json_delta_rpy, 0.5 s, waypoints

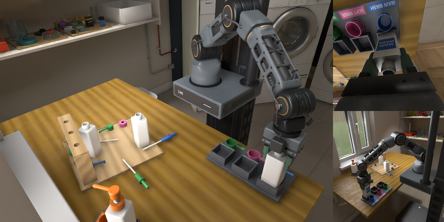R 300 503 137, 0 0 -100, -7 100 0, 52. Base. Camera 849 693 647, -51 -66 -55, -77 64 -5

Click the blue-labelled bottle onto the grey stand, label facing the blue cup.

{"arm": {"position": {"x": 0.0, "y": 0.0, "z": -30.0}, "rotation": {"roll": 0.1, "pitch": -0.1, "yaw": -0.3}, "grip": 0.46}, "base": {"forward": 0.6, "left": 0.0, "turn_left": 0.0}}
